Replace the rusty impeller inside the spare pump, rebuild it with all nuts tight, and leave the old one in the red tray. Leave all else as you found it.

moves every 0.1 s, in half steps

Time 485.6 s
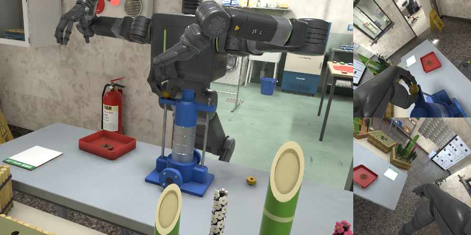C519 R408534559500600500451500413096t515488623i521606624m504606625r487607622l472604602e397522646 L501552454500600500593499464018t515470624i525436625m506436625r490457556l478458551e593512471

L500498500500622500500
L500500500500622500500e388504473
L501498502500620500500e384490481
L501498502499620498500
L501498502499620498500e393476499
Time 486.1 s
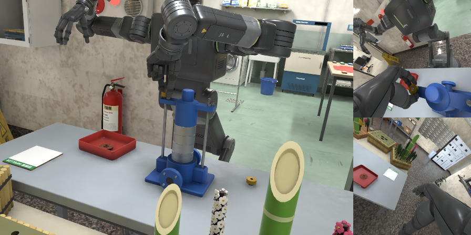C519 R408534558500600500451500413096t515488623i521606624m504606625r487607622l472604602e397522646 L501552454499600500529500404018t515470624i525437625m506436625r490457556l478458551e567513465

Re502500499 L501500502499614498500e406444511
L501498502499606498500e419410525
L503498501497588499500e438412528
L504498500497552499500
hold
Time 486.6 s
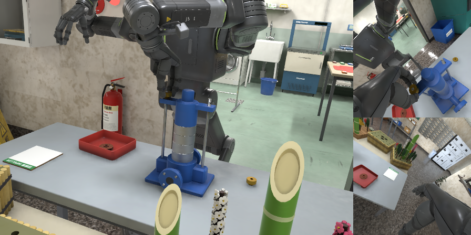C519 R408534558500600500451500413096t515488623i521606624m504606625r487607622l472604602e397522646 L500552454499600501447500415018t515470624i525437625m506436625r490457556l478458551e550498469

L504498500499504498500
hold
hold
L503498501498498501500t500481494i498508497m500509497
L503496501498494501500t500491498i499504499m500504499e498492501
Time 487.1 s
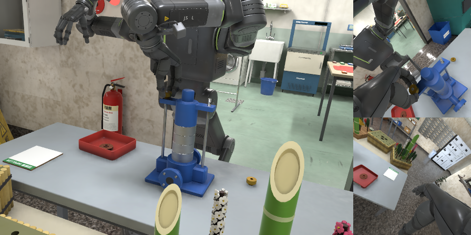C519 R408534558500600500451500413096t515488623i521606624m504606625r487607622l472604602e397522646 L500552454500600500443500417018t515470624i525437625m506436625r490457556l478458551e550498469

L503496501500484500500t500501500i500499500m500499500e503490503
L503496501500470500500t500501500
L503496501500438500500t500501500i500498500m500498500
L504496500498404501500t500501500i500498500m500498500e565498493
L504496500500384500500t501503500i500496500m500496500
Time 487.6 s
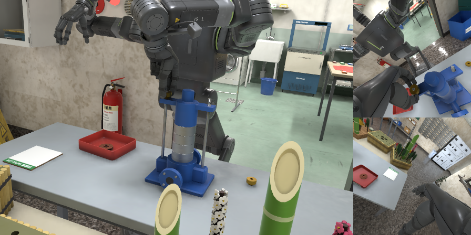C519 R408534559500600500451500413096t515488623i521606624m504606625r487607622l472604602e397522646 L500552454500600500479500402024t514473625i525434625m507434625r490457556l478458551e556497469

L504494500500380500500t501503499i500497500e608510498
L503496501501380502500r500501501l500501501e618524500
L502496499501378502500i499499500r500501502
L502496499499378503500t500501500r500502506l500502505
L503496501498380501500r500501504l500501504e603476535
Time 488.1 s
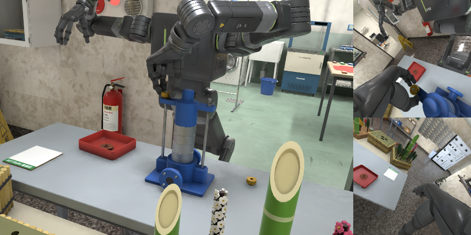C519 R408534558500600500451500413096t515488623i521606624m504606625r487607622l472604602e397522646 L500551454501600500565500424030t515476624i524431625m507431625r490458557l478459552e582499470

L503496501499382503500r500503504l501502504
L500496500499388503500r500501505l501501504e567456543
L500498500499398503500
L500498500501410502500e516428541
L500498500501418502500l500500501
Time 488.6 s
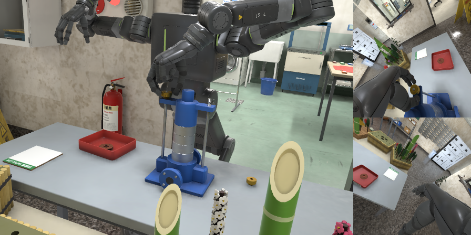C519 R408534559500600500451500413096t515488623i521606624m504606625r487607622l472604602e397522646 L501551454500600500599500514031t515477624i524431625m507431625r490460565l479461559e597488480

L500496500500422500500r500500501
L500498500500426500500e463422536
L500498500500430500500e463444525
L500500500500426500500e468474507
L501500497500416500500e467496489
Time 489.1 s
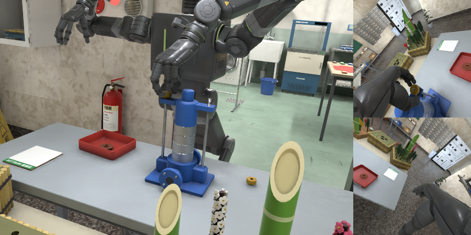C519 R408534559500600500451500413096t515488623i521606624m504606625r487607622l472604602e397522646 L501551454501600500573500569031t515477624i524431625m507431625r490460566l479461559e589472487

L501500497500408500500e459514472
L500500496501396502500e443526460
L499500498501388502500e422530458
L499500498500380500500
L500500500500378500500
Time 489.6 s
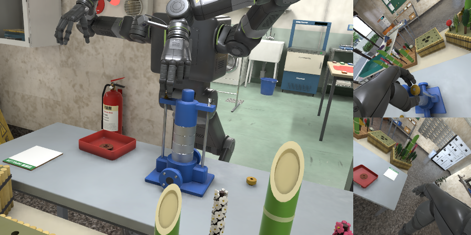C519 R408534559500600500451500413096t515488623i521606624m504606625r487607622l472604602e397522646 L501551454500600500493500600031t515477624i524431625m507431625r490460566l479461559e574476479

L500500500500380500500
L501502502502378499500e395502500
L503502501502378499500
L502502499502380499500e415512505
L504504500502380499500
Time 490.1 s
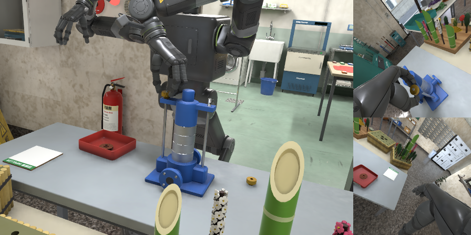C519 R408534559500600500451500413096t515488623i521606624m504606625r487607622l472604602e397522646 L500551454500600500412500547030t515477624i524431625m507433625r490460566l479461559e550477479

L506506499500382500500m499497501e446526496
L504504500500416500500
L502502499500460500500
hold
hold
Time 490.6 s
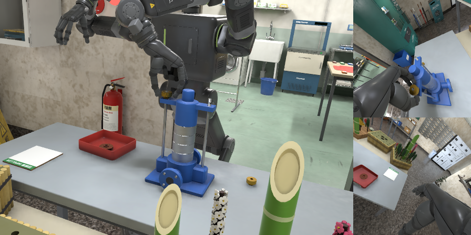C519 R408534558500600500451500413096t515488623i521606624m504606625r487607622l472604602e397522646 L501552454500600500400500490031t515477624i524431625m506430625r490460566l479461559e543481479

hold
hold
Lt500499500i500501500m500502500
Lt500494500i500504500m500505500
L502498499500502500500t500490500
L502498499500508500500i500504500m500505499
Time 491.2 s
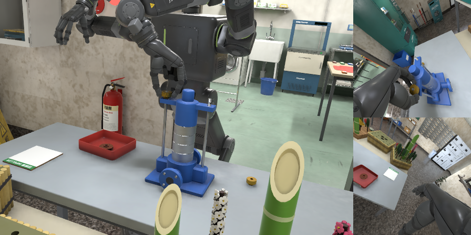C519 R408534559500600500451500413096t515488623i521606624m504606625r487607622l472604602e397522646 L500552454500600500400500492023t515472624i524434625m506434626r490460566l479461559e543481479

L503498501500524500500t500502500i500504500m500505500
L504498500500544500500t500499500i499500500m500501500
L504500500501574502500t501486496i499505499m500506498r500500499l500499499
L504500498501602502500t502471490i498510496m500510495r500500497l501499498e547472508
L504498498500618500500t503464484i498516494m500515493l501499497
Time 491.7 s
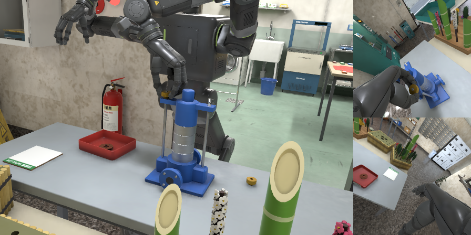C519 R408534559500600500451500413096t515488623i521606624m504606625r487607622l472604602e397522646 L500552454500600501411500547019t517470624i523437625m506437625r490460564l479461558e548477479

L506498499498622501500r500500497
L505498498500622500500t501466485i498516494m499515493r500500497l500500498e600504489
L505498498501622502500r500500497l500500498
L505498496500622500500r500500497l500500498
L505498496498622501500
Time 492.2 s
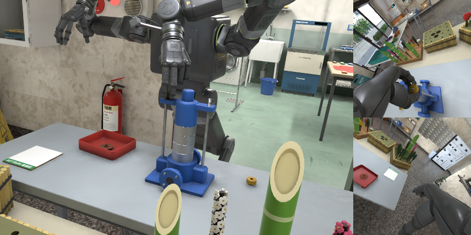C519 R408534559500600500451500413096t515488623i521606624m504606625r487607622l472604602e397522646 L500552454501600501494499600018t517470624i523437625m505437625r490460560l479460554e572478478

L505498496498622501500r500499497l500499498e622544503
L505498496501620502500
L502498495501610502500
L502498495501600502500t499467485m501515493r499499498l500499498e569546507
L502498495499592503500
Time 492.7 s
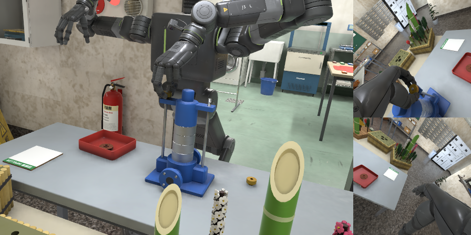C519 R408534559500600500451500413096t515488623i521606624m504606625r487607622l472604602e397522646 L501552454501600500571499570017t517469624i523437625m505437625r490459557l478459552e595490479

L500498496499588503500e534556494
L500498496501586502500i498515495r500498499e521576482
L500498496501590502500e499584474
L500498496501596502500e481590467
L500498496503602501500
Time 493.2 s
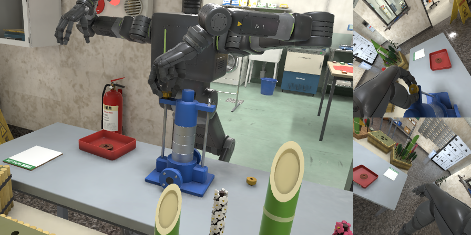C519 R408534559500600500451500413096t515488623i521606624m504606625r487607622l472604602e397522646 L501552454501600499600499493018t515469624i524437625m507436625r490457556l478459551e599506474

L498498496503610501500
L498498496502618499500
L497498499501622502500
L497498499503622501500e390506474
L498498501502624499500
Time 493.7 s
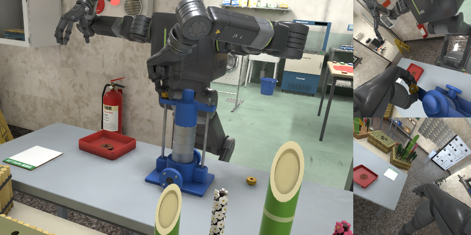C519 R408534558500600500451500413096t515488623i521606624m504606625r487607622l472604602e397522646 L501552454500600500549500413018t515469624i524437625m507436625r490457556l478459551e579514467

L498498501502620499500e383492488
L499498503502612499500e398486497
L499498503502602499500e410460505
Re498500501 L499496503499592498500e426432515
L500496504499582498500e436416524
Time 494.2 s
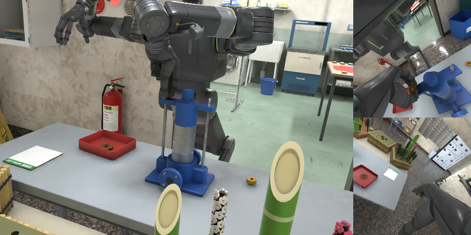C519 R408534558500600500451500413096t515488623i521606624m504606625r487607622l472604602e397522646 L500553454500600500465500406018t515469624i524437625m507436625r490457556l478459551e556506467

Re502496504 L502496504500560500500e455436522
L502496504502532499500
hold
L502496504500502500500
hold
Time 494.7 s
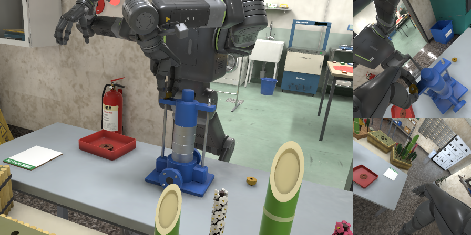C519 R408534558500600500451500413096t515488623i521606624m504606625r487607622l472604602e397522646 L500553454500600500446500416018t515469624i524437625m507436625r490457556l478459551e550498469

L502496504
Lt502475490i498511496m499513494
Lt500491498i499504499m500505499
Lt500501500i500499500m500499500
Lt500501500
Lt500501500i500498500m500498500
Lt500501500i500498500m500497500
Lt499505499i500494500m500494500r500501501l500501501
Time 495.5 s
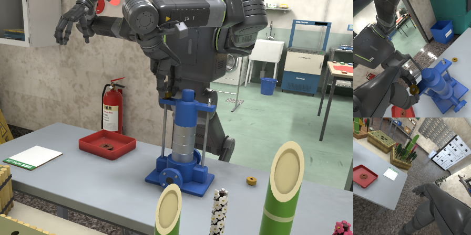C519 R408534559500600500451500413096t515488623i521606624m504606625r487607622l472604602e397522646 L500552454500600500446500416024t516473625i524435625m507433625r490457556l478459551e550498469

Lt499505499i500494500m500496500r500501502l501502503
Li499496501r500502506l501502505
Lt500501500i499499500m499500500r500501504l500501503
L502496499r500503504l500500502
L502480499r500502503l500500502e494480507
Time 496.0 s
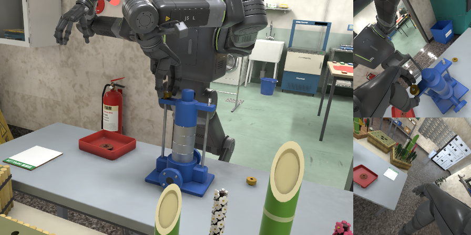C519 R408534559500600500451500413096t515488623i521606624m504606625r487607622l472604602e397522646 L500552454500600500446500416033t515478624i524430625m506429625r490459561l478461555e550498469

L506460499500496500500r500501503e498460514
L528442499500474500500r500500502e528450514
L551440497500446500500r500500502l500500502e569462507
L578458494500418500500r500500502e615476504
L595482493500400500500e648498504
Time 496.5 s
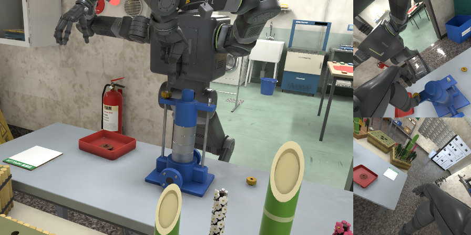C519 R408534559500600500451500413096t515488623i521606624m504606625r487607622l472604602e397521646 L506542454500600500467500406032t515477624i523430625m506429625r490461565l478461558e561490471

L602496494501390502500r500499501l501500501e671520512
L601498495501390502500l501500501e675538525
L597498496500392500500e667544542
L597498496500392500500e661554558
L596500495502390499500
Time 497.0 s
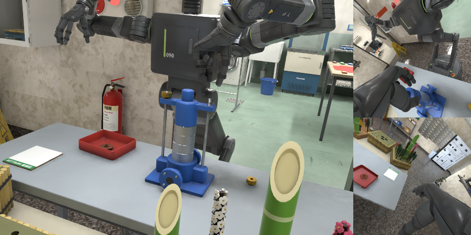C519 R408534558500600500451500413096t515488623i521606624m504606625r487607622l472604602e397522647 L532541452500600499562499421032t515477624i523430625m506429625r490460566l479461559e603498479

L595502493502390499500
L589508493500390500500
L581516495500390500500
L570524495500390500500
L562532497500390500500
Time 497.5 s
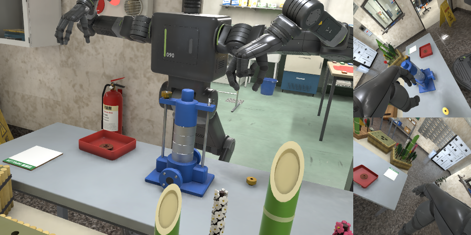C519 R408534559500600500451500413096t515488623i521606624m504606625r487607622l472604602e397521647 L553544451500600500600500503032t515477624i523430625m506429625r490460566l479461559e630517500

L553542496500390500500e541588572
L546548495500390500500
L535558495500390500500
L529566496502390499500
L520576496500390500500e505510517
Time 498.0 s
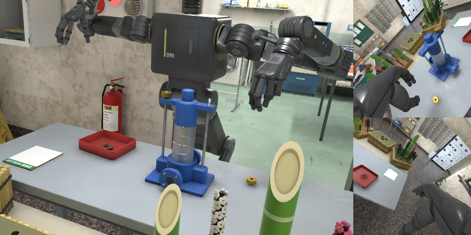C519 R409534559500600500451500413096t515488623i521606624m504606625r487607622l472604602e397522646 L564555450500600500565500576032t515477624i523430625m506429625r490460566l479461559e638533514

L513582494500390500500e499490492
L505586496500394500500e487464462
L501586497499400498500
L499596498499430498500
L498606496499464498500
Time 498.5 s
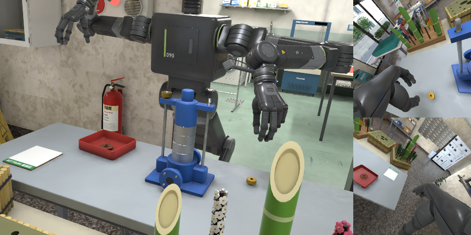C519 R408534559500600500451500413096t515488623i521606624m504606625r487607622l472604602e397522646 L566578450500600500480500598032t515477624i523430625m506429625r490460566l479461559e634525505

L501614497500490500500
L502610499
Re500498500 L500588500e482504475
L497562499e486506482
L497532499e491506491
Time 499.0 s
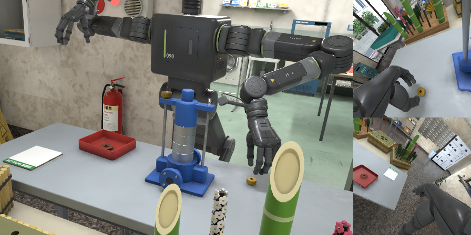C519 R408534559500600500451500413096t515488623i521606624m504606625r487607622l472604602e397521647 L566602450500600500475500597032t515477624i523430625m506429625r490460566l479461559e629523498

Le495500498
Re497500499
hold
hold
hold
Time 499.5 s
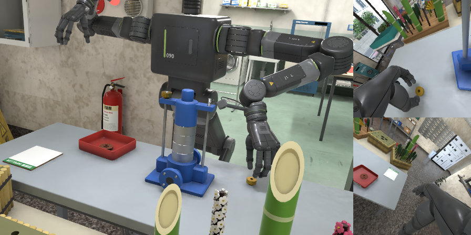C519 R408534559500600500451500413096t515488623i521606624m504606625r487607622l472604602e397521646 L566603450500600500475500597032t515477624i523430625m506429625r490460566l479461559e629524498

L499500498
hold
L497500499
L495500498
hold
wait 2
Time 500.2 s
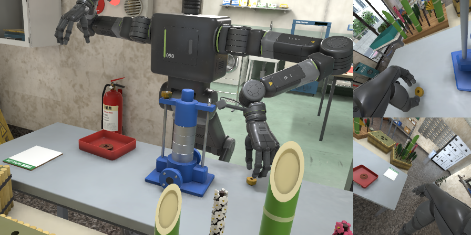C519 R408534559500600500451500413096t515488623i521606624m504606625r487607622l472604602e397521647 L566603450500600500475500597032t515477624i523430625m506429625r490460566l479461559e629524497

L500512500t500502501i500497501m500498500
L499524498
L499532498i500498500
L499530498
L500526500
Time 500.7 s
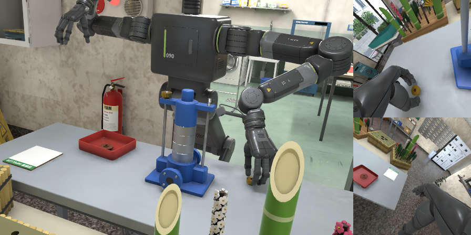C519 R408534559500600500451500413096t515488623i521606624m504606625r487607622l472604602e397521647 L566609450500600500475500597037t515479625i523428625m506428626r490460566l479461559e627524495

L497520499
hold
L499504498
hold
Lt500500499
hold
Lt500492500i500505500m500506500
Lt500488500i500511500m500512500
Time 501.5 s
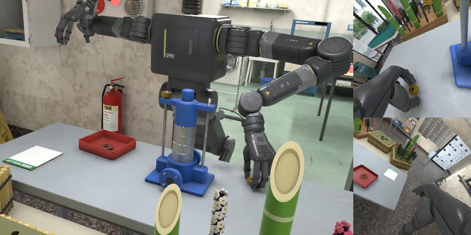C519 R408534559500600500451500413096t515488623i521606624m504606625r487607622l472604602e397521647 L566611450500600500475500597035t515478624i523428625m506428625r490460566l479461559e626525494

Li500512500
Lt500495499i500502500m500503499
Lt501488496i499504498m500504497r500500498l500500498
Lt502480493i499508497m500507496r500500497
Lt502480493i499510497m500509496l501500497
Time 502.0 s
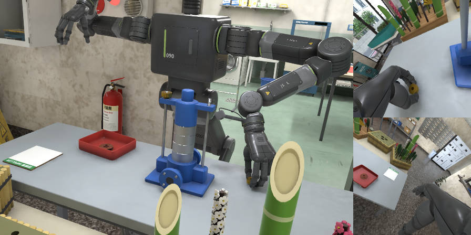C519 R408534559500600500451500413096t515488623i521606624m504606625r487607622l472604602e397521647 L566611450500600500475500597019t515470624i524435625m506436625r490460564l479461558e626525494

Lt502481494i499511497m500510496r500500497
L499488498i498511497r500500497l501499498
L499470498l500500498
L499444498r500500497l500500498
L497416499
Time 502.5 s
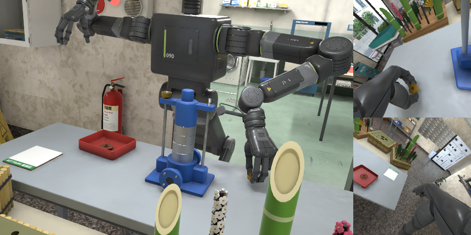C519 R408534559500600500451500413096t515488623i521606624m504606625r487607622l472604602e397521647 L566606450500600500475500597019t515469624i524435625m507436625r490460561l479460555e628524496

L498396501r500500497l500499498
L500386500
L500384500500496500500
L499384498500488500500r500499498l500499498
L497384497502472499500
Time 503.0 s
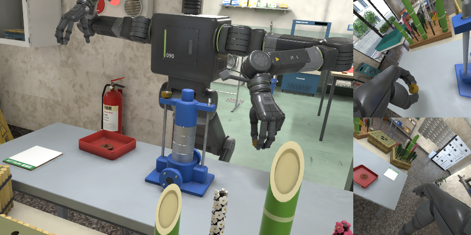C519 R408534559500600500451500413096t515488623i521606624m504606625r487607622l472604602e397521647 L566579450500600499472501596019t515470624i524435625m507436625r491460558l479459552e633523503

L494384496502454499500
L491398495502446499500r499498499l500499499
L487424495500452500500
L485444496500460500500
L482454495500464500500
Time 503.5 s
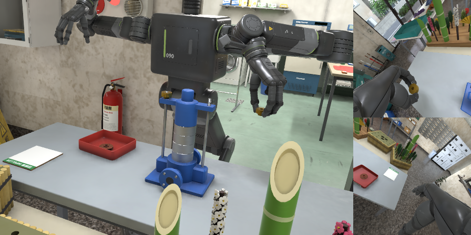C519 R408534559500600500451500413096t515488623i521606624m504606625r487607622l472604602e397521646 L564557450499600500439500579019t515470624i524435625m507436625r490458556l478458551e624517492

L480454494502464499500e455448463
L462450493502452499500e434400459
L444440488499436498500e403364458
L423442484499426498500e374366457
L404454481499422498500e353390460
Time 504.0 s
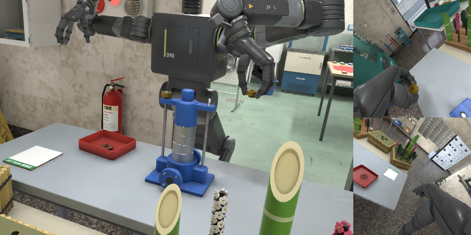C519 R408534559500600500451500413096t515488623i521606624m504606625r487607622l472604602e398521647 L553545448500600500411500545019t515470624i524435625m507436625r490458556l478458551e605493482

L394474479500426500500e349424464
L393488480500434500500e354454471
L409498481501446502500e377478478
L433500488501462502500e414492488
L464500492499478503500e452496495
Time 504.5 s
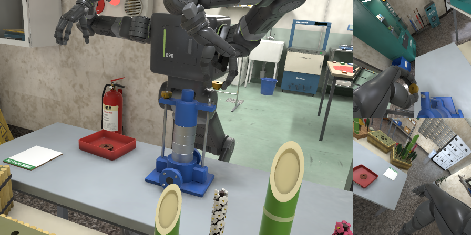C519 R408534558500600500451500413096t515488623i521606624m504606625r487607622l472604602e398521647 L530542443501600500400501495019t515470624i524435625m507436625r490458556l478458551e573482476

L486500498
hold
L502498499500500500500
hold
hold
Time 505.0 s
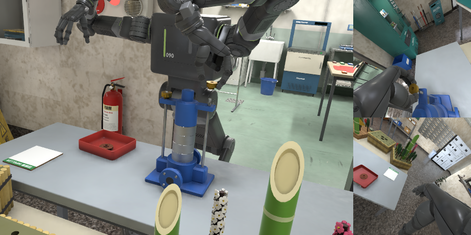C519 R408534559500600500451500413096t515488623i521606624m504606625r487607622l472604602e398521647 L528542443500600500400500490019t515470624i524435625m507436625r490458556l478458551e570482475

hold
hold
L504498500
L505498502
hold
hold
